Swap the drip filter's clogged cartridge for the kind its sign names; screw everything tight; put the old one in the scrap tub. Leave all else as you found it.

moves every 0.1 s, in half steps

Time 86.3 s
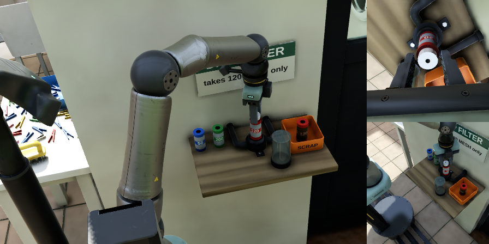C539 R531710504500600500533500594037e474622440

hold
R500498500500492500500
R500498500500454500500
R500500500500412500500
R500500500500394500500
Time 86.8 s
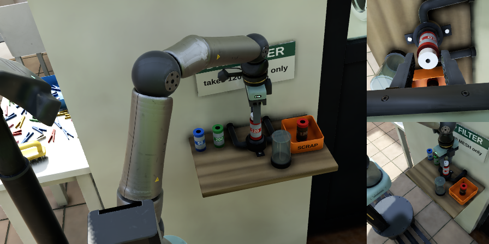C539 R531710504500600500488500599037e474622440

R499500501500392500500
R499500501500392500500e514500488
R500500500501392501500
R501500499500390500500
R499500501500390500500
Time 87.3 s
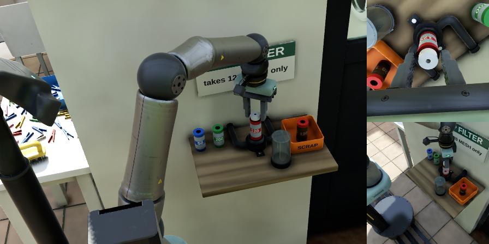C539 R531710504500600500408500539037e477622437

R500500500500392500500
R501500499500392500500
R499500499500390500500
R500500500500390500500
R500498500500392500500
